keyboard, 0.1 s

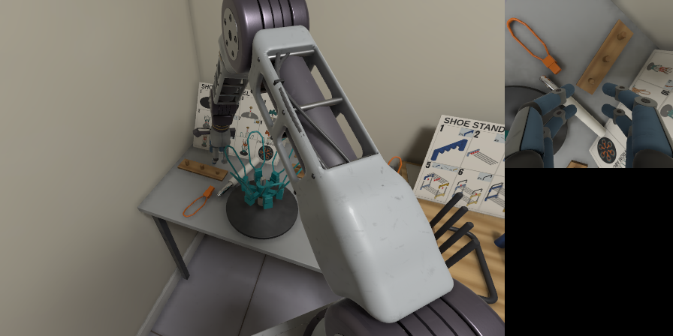R -132 601 694, -18 97 15, -24 -19 95, 40, tips 19 -28 146, 18 28 146, -18 28 146, -18 -28 147. Base. Head -19 44. Camera 698, 0 69 72, 100 0 0

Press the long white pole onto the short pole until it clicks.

> d4 f4 s3 k1 q4 l2
